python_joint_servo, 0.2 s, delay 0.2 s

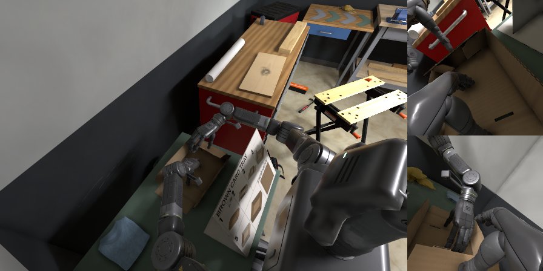R joints 21 54 -14 83 118 -71 -72, 452 -311 922, 13 47 -87, 37 79 48, 95, tips 16 -5 124, 21 104 125, 4 106 125, -12 107 121, -28 103 103. L joints 64 -11 -84 48 89 -49 -44, 450 -216 815, 1 -3 -100, 3 100 -3, 96, tips 15 12 122, 21 -105 124, 4 -106 125, -12 -107 122, -28 -105 102. Torso joints 327. Base. Camera 167 184 1689, 31 -57 -76, -89 -46 -2
right.servo_j([0.362, 0.940, -0.238, 1.447, 2.058, -1.240, -1.249])
right.gripper.move(0.095)
right.move_thumb(0.016, -0.005, 0.124)
right.move_index(0.021, 0.104, 0.125)
right.move_middle(0.004, 0.106, 0.125)
right.move_ring(-0.012, 0.107, 0.121)
right.move_little(-0.028, 0.103, 0.103)
left.servo_j([1.119, -0.190, -1.458, 0.830, 1.545, -0.860, -0.772])
left.gripper.move(0.096)
left.move_thumb(0.015, 0.012, 0.122)
left.move_index(0.021, -0.105, 0.124)
left.move_middle(0.004, -0.106, 0.125)
left.move_ring(-0.012, -0.107, 0.122)
left.move_little(-0.028, -0.105, 0.102)
torso.move(0.327)
base.move(0.000, 0.000, 0.000)

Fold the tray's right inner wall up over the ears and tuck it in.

right.servo_j([0.374, 0.926, -0.262, 1.432, 2.027, -1.246, -1.271])
right.gripper.move(0.096)
right.move_thumb(0.015, -0.007, 0.122)
right.move_index(0.021, 0.106, 0.125)
right.move_middle(0.004, 0.107, 0.125)
right.move_little(-0.028, 0.105, 0.102)
left.servo_j([1.106, -0.199, -1.463, 0.798, 1.546, -0.866, -0.792])
left.gripper.move(0.087)
left.move_thumb(0.016, 0.009, 0.123)
left.move_index(0.021, -0.106, 0.124)
left.move_middle(0.005, -0.095, 0.128)
left.move_ring(-0.012, -0.106, 0.122)
